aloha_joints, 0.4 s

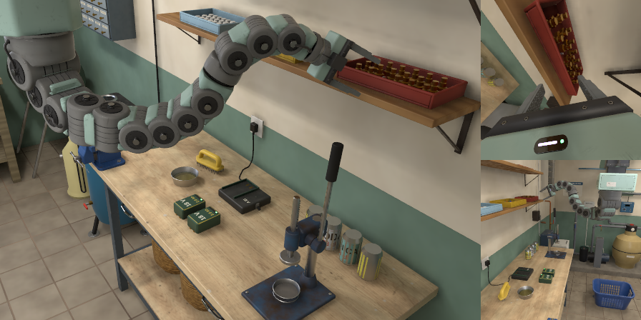R joints -17 27 -21 17 10 -30 78, 591 640 1561, 27 85 -45, 14 43 89, 80. Torso joints 504. Base. Camera 1263 -254 1906, -69 53 -49, 59 81 3
[-0.294, 0.474, -0.364, 0.299, 0.172, -0.528, 1.370, 0.73, 0.504, 0.000, 0.000, 0.000]

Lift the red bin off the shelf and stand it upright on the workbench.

[-0.262, 0.523, -0.343, 0.228, 0.349, -0.496, 1.309, 1.00, 0.504, 0.000, 0.000, 0.000]
